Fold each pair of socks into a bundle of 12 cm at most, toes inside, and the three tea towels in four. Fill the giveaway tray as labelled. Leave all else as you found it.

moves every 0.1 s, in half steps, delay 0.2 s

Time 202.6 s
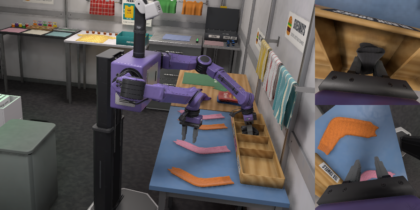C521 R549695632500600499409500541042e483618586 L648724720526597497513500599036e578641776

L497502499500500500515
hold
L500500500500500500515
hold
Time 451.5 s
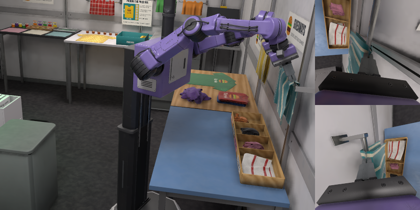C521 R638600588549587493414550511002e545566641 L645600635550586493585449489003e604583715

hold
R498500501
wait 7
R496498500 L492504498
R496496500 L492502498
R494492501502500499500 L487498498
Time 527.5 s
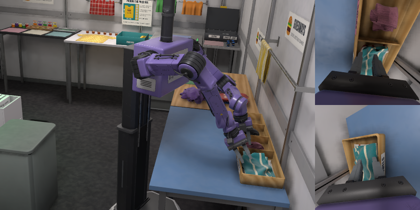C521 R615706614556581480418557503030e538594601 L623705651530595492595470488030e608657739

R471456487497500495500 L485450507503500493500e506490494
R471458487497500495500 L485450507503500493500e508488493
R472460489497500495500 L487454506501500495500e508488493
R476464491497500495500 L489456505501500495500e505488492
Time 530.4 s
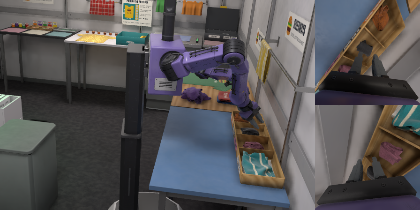C521 R647691684563576517437563455030e591584628 L632687727533593517583463541030e577653794

B500500525
R499500496 B500500513
L501500496
R501500496
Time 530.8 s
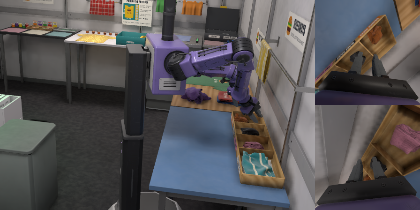C521 R649691698561576523441563449030e597585635 L630687740532593520578463549030e571653799

hold
hold
hold
R493492507500506502506 L498492510500506500506
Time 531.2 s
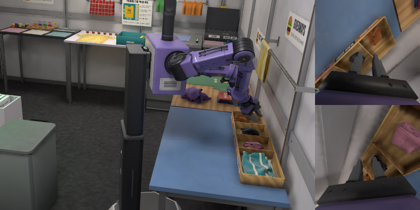C521 R649691698561576523441563449030e597585635 L630687739532593520578463550030e571653799

R484484514502512502500 L497482518500512498500
R472470526501520504500 L495468530500520498500
R464460535501526504500 L494460539500526498500e484492548
R461452540501532506500 L495452546500532498500e480492551
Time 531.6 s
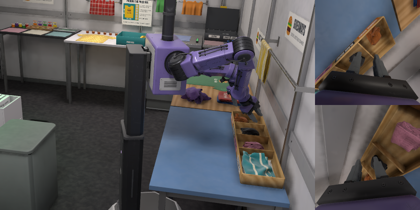C521 R648689699561576521439563452036e597582638 L630685741533592519580462546036e570652803

R461448540503532507500 L496450548500532498500e478490551
R463446539503532507500 L499446546500532498500e480486549
R466446535503532509500 L499444544500532498500e480484547
R468444535503534509500 L502442541500532498500e483482544
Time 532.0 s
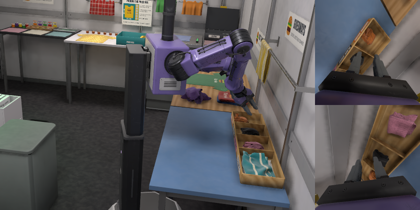C521 R642682705562578512430561464036e595576645 L629678748537592513586461532036e567651810

R472440536503534509500 L502440541500532498500e484468548
R474438536503532507500 L503440543500532498500e486456550
R478436535501532506500 L504438541500532498500e486456548
R483434532501532506500 L506436539500532498500e486450546
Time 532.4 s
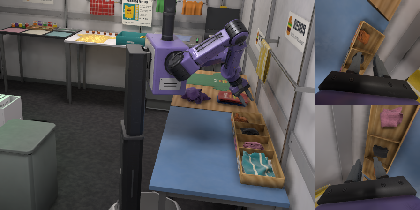C521 R636672712559581501421558480036e590568653 L629667756540592505590460514036e564647818

R489432531503532509500 L506434537500532498500e487442544
R493430531503528507500 L510430540501526496500e485436544
R497428532503524507500 L512428540501520496500e488434537
R503422533503516505500 L514424541501512496500e489434533
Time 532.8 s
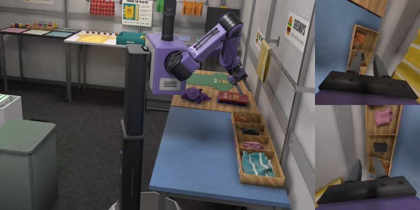C521 R632658718554583489416554499036e584561660 L630655764542591496591458493036e560635829

R506416535506508503500 L514420541499504496500e492444523
R506414535506502501500 L516418539499500496500e493454517
R507412533506500501500 L516416539499500496500e496452512
R507412532506500501500 L516416537501500496500e494446513
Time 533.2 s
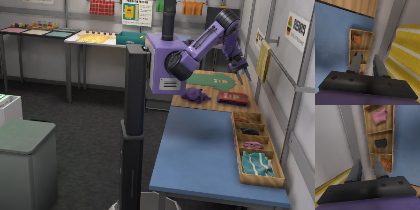C521 R632644724551585487415552509036e580558661 L632641771544590494589456487036e559625833

R507412532 L518416537499500494500e499450506
R507412532504500501500 L519416535e502456502
R507412532504500501500 L519416533499500494500e507464497
R507412530506500501500 L519414531e509462491
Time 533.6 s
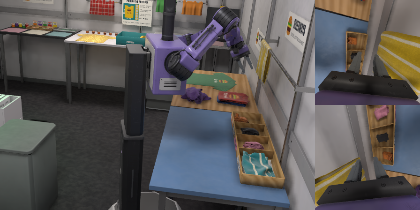C521 R633630730550586489415551510036e578556661 L635628777546589493588454487036e558618835

R508410528506500501500 L522414528501500496500e514462486
R510410526504500503500 L524414524
R513410522503500505500 L529416519500500502500
R521414518503500507500 L536418516501500506500
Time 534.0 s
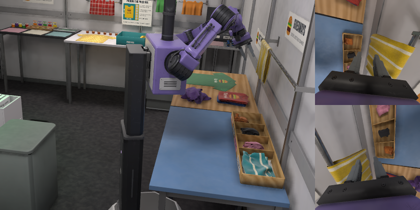C521 R635612736550587492414550512036e576555663 L639611784548587493586451487036e561609832

R535418512503500509500 L543424511501500508500
R552432506502500511500 L556436503503498509500
R567446501502500511500e533530544 L569454499503498509500
R572468493502500511500 L574472494502498511500
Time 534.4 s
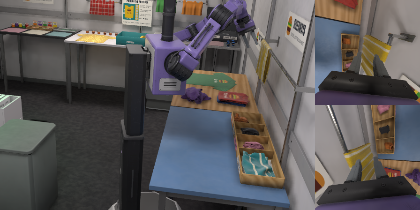C521 R638598739546588493412547512036e575556667 L644598787545589493588454487036e565601827

R570486491502500511500 L570488491502500511500
R558498491501500508500 L556498491
R542500493 L540500492501500504500
R521498495500500502500 L521500495
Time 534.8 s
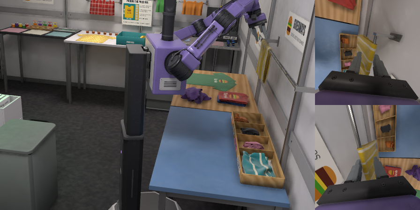C521 R651591738538592495409539513036e582563677 L658591786538592494591461487036e574590810

R506498499
L500500500
R500500500
hold
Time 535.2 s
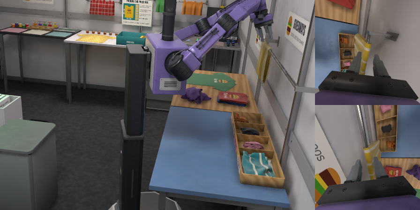C521 R655591738537593495408537513036e584566679 L662591785537593494592463487036e576589806

hold
hold
R502504500 L502504498
R504510501 L503510496
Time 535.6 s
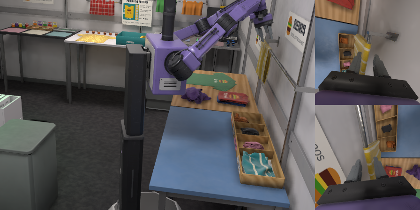C521 R655591738537593495408537513036e584566679 L662591785537593494592462487036e576589806

R508520501 L507520495502500500500
R512526500 L509526493
R514528498 L511530494
R514528498 L513530494
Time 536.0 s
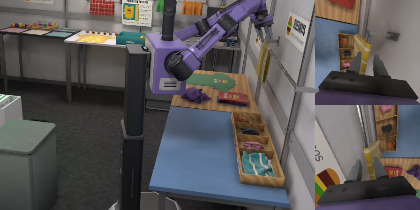C521 R656593738537593495408537513036e584566679 L663593785537593495592463487036e576590806

R514528498 L513528496
R512528500 L513526496
R512526498 L511526498
R510524500 L511524498
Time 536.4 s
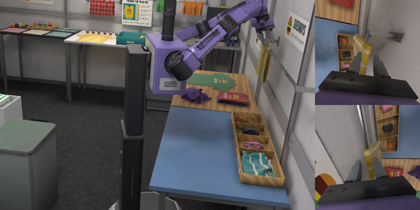C521 R659598737537593495408537513036e586568678 L665599784537593495592463487036e577593806

R509518497 L508518499
R506512499 L506512499
L504506499
hold
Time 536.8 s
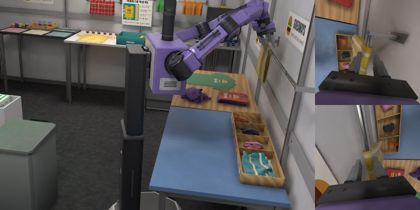C521 R661603737537593495408537513036e587569678 L667603783537593495592463487036e577595806

R500500500 L500500500
hold
hold
hold
R500500500500500500497 L500500500500500500497
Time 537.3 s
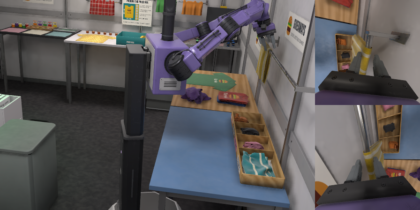C521 R661603737537593495408537513036e587569678 L667603783537593495592463487036e577595806

L500500500500500500496
hold
R498500500500500500497 L498500500500500500497
hold
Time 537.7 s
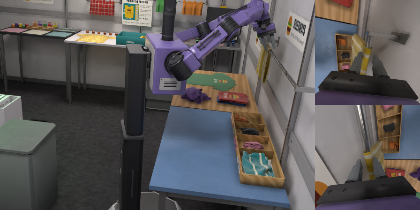C521 R661603737537593495408537513033e587569678 L667603784537593495592463487032e577595806

R500500500500500498497 L500500500500500500497
hold
R500500498500500500497 L500500498500500500497
hold
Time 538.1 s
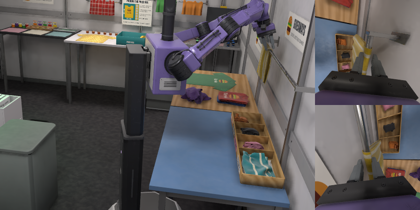C521 R661603737538593495408538513027e587569678 L667603784537593495592463487026e577595806

R504500499500500500497 L502500498500500500497
hold
R506500499500500500497 L506500499500500500497
hold
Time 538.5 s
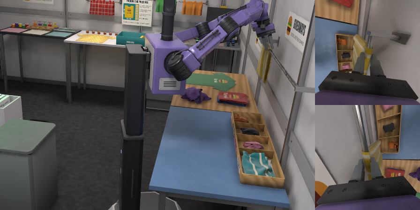C521 R660603738537593495408538513022e587569678 L667603784537593495592463487021e577595806

hold
hold
hold
L506500499500500498500
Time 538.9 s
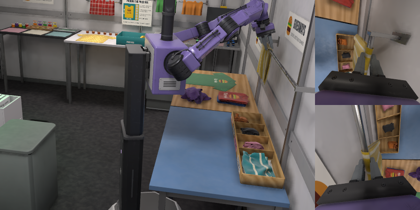C521 R660603738537593495408537513020e587569678 L666603784536593495592463487019e577595806

hold
hold
hold
hold
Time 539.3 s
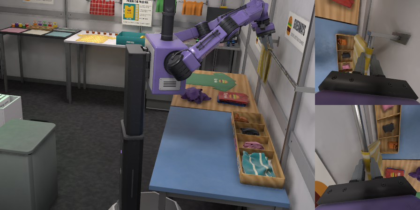C521 R660603738536593495408537513020e587569678 L666603784537593495592463487019e577595806

hold
hold
R504502499500500500500 L504502499500500500500
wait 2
R506502499500500500497
R506502499500500500506 L506502499500500500506
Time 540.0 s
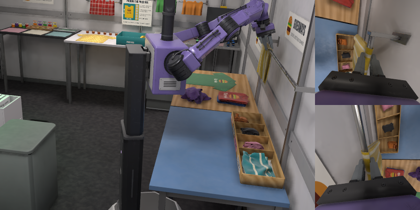C521 R660603738536593495408537513019e587569678 L666603784536593495592463487019e577595807

R509500497500500498500 L508500499
R511498498 L508500499500500498500
hold
hold
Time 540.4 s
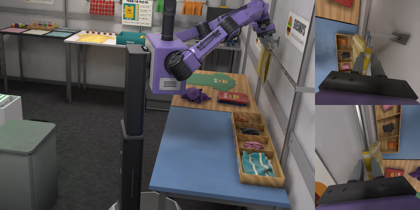C521 R661603737536593495408537513026e587569678 L667603784536593495592463487025e577594806

hold
R504502499
R505504497 L504504499
R507506497 L504506499
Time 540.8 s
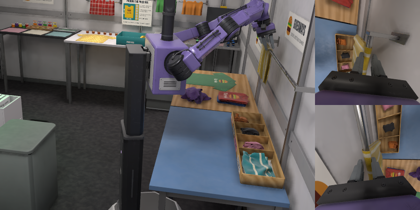C521 R661603738537593495408537513026e587569678 L667603784537593495592462487025e577595806

R507506497 L505508497
R506508499 L505506497
R506508499 L506508499
R507508497 L506508499
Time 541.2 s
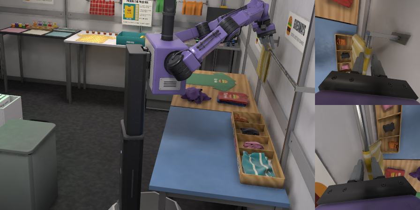C521 R661604737537593495408537513026e587569678 L667604783537593495592462487025e577595806

R507508497 L506508499
R507508497 L506508499
R506508499 L506508499
R506508499
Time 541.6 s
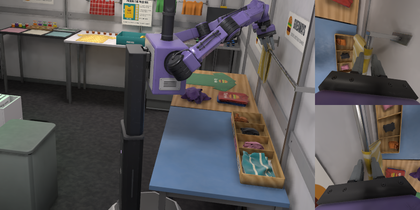C521 R662605737537593495408537513026e588570677 L668605783537593495592462487025e578596806

L504504499
hold
R504500499
hold
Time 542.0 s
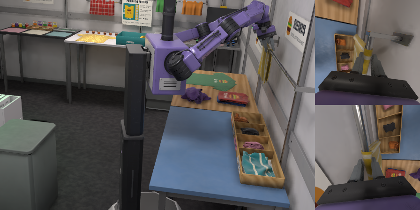C521 R662606737537593495408537513025e588570677 L668606783537593495592462487025e578596806

hold
hold
hold
hold
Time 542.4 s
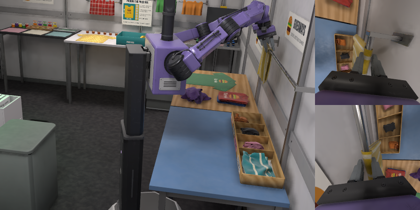C521 R662606737537593495408537513026e588570678 L668606783537593495592462487025e578596806

hold
hold
hold
hold
hold
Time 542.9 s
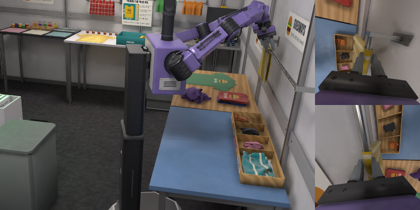C521 R662606737537593495408537513026e588570678 L668606783537593495592462487025e578596806

hold
hold
R502502498500500498497 L500502500500500500497
R500502498 L498502500500500500496
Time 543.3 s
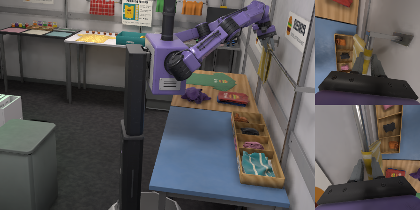C521 R662606737537593495408537513026e588570678 L668606783537593495592462487025e578596806

R498502498 L498502500
R498504500500500500497 L498504498500500500497
R498502500
R500500500500500500497
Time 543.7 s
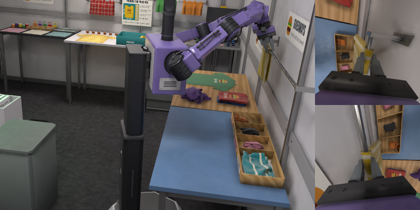C521 R661606737537593495408538513020e588569676 L667606784537593495592462487019e577596808

R500500500
hold
hold
R500498500 L500500500
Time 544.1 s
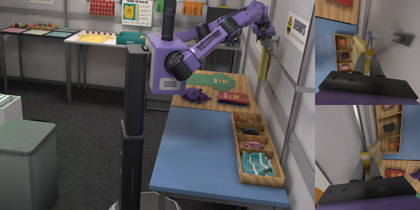C521 R661606737537593495408538513019e588569676 L667606783538593495592462487019e577596808

R500496500 L500498500
R498494500 L498496500
R498492500 L498494500
R498492500 L496492499
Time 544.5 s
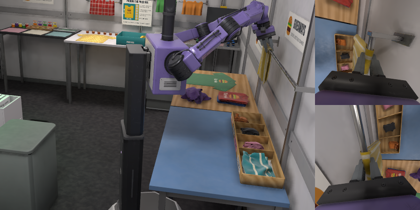C521 R661606737537593495408538513019e587569677 L667606783537593495592462487019e577596808

R498492500 L496492499
R498492500 L496492499
R498492500 L496492501500500500497
R496490497 L496492501500500500496
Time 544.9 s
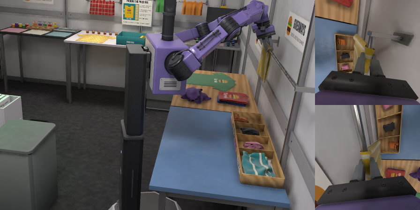C521 R661605738537593495408538513019e587568677 L667605783537593495592462487019e577596808

L496492501500500500509
R496492497 L496492501
R498492500 L496492499
R498492500
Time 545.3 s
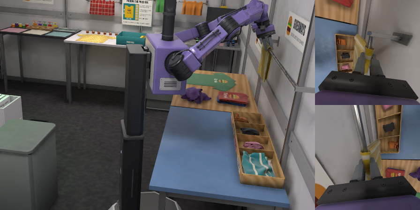C521 R660604738537593495408538513019e587568677 L667604784537593495592462487018e577595808

L498494500
R498494500 L498494500
L496494499
R498494500
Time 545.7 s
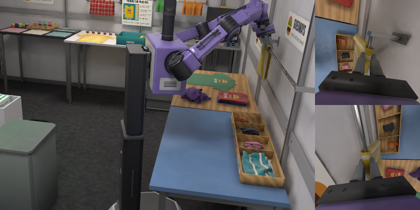C521 R660603738537593495408537513018e587568677 L666603784537593495592462487018e577595808

L498494500
R498494500 L498494500
R498494498 L496494499
R498494498 L498496500
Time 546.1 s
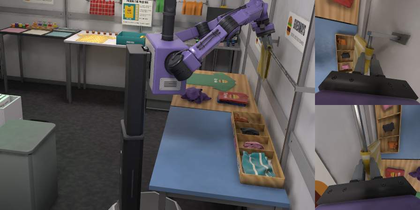C521 R660603738537593495408537513018e586568677 L666603784537593495592462487018e576594808

R500496500500500500497 L498496500500500500509
R500498500500500500496
R500498500 L498496500500500502497
R500498500500500500497 L500496500500500502496
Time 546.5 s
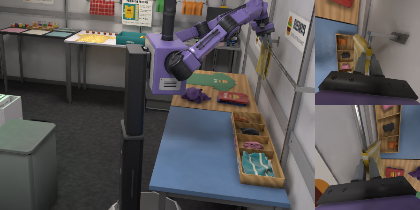C521 R659602738537593495408538513014e586567677 L666602784538593495592462487017e576594808

hold
R500496500 L498498500500500500497
L498496500
R500496502 L498498500500500500497
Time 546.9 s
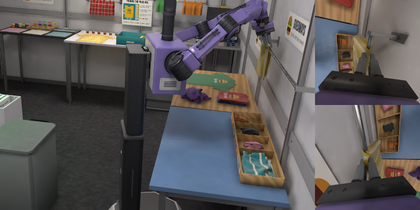C521 R659601738537593495408538513013e586567677 L665601784537593495592463487010e576593808

R498496502 L498496500
hold
R498494502 L498500502
R498494500 L498500502
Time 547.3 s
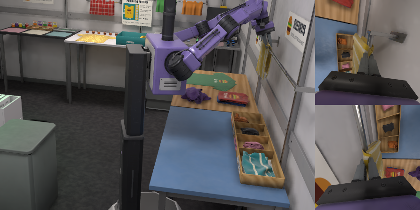C521 R659601738537593495408538513013e586567677 L665600783537593495592462487005e576593808

L498498502
R498498500
L500500502502500500497
L500500500
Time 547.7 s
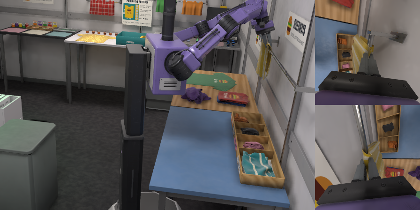C521 R659600738537593495408538513013e585567677 L665600784537593495592463487004e576592808

hold
hold
hold
L500500500500500500509
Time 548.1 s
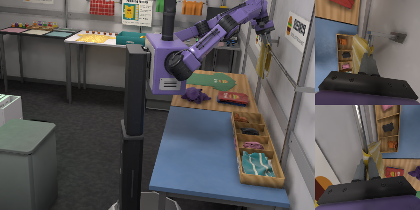C521 R659600738537593495408538513013e585567677 L665600784537593496592463487002e576592808

hold
hold
hold
hold
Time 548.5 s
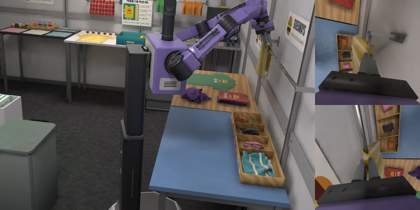C521 R659600738537593495408538513013e585567677 L665600784537593496592463487003e576592808

hold
hold
hold
hold
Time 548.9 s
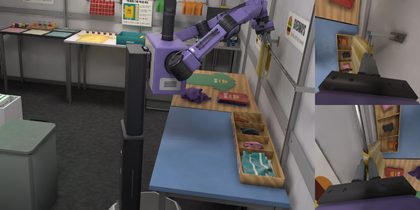C521 R659600738537593495408538513013e585567677 L665600784537593496592463487003e576592808

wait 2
R500500500500500500496 L500500500500500500504
hold
R500500500500500500497
hold
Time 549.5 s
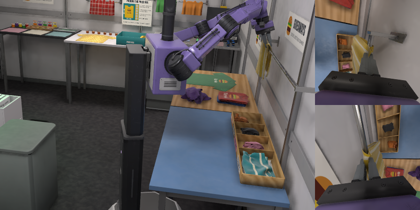C521 R659600738537593495408538513010e585567677 L665600784537593496592463487002e576592808

hold
hold
R500500500498500500497
R500500500498500500504
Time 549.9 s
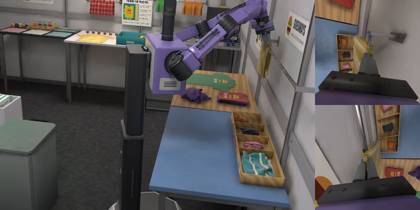C521 R659600738537593495408538513009e585567678 L665600784537593496592463487002e576592808

R500500500500500500504
R500500500500500500504
R500498500500500500504
hold
